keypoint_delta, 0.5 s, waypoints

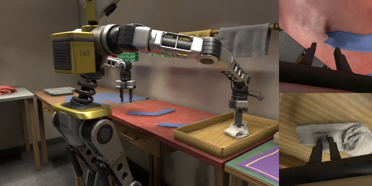R 455 341 1006, 0 100 0, -19 0 -98, 17. L -85 288 1323, 0 100 0, 94 0 -35, 45. Base. Camera 1130, 0 18 98, 100 2 0

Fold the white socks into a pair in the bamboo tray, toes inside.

R501500501499500495501500507 L500500500 B500500500
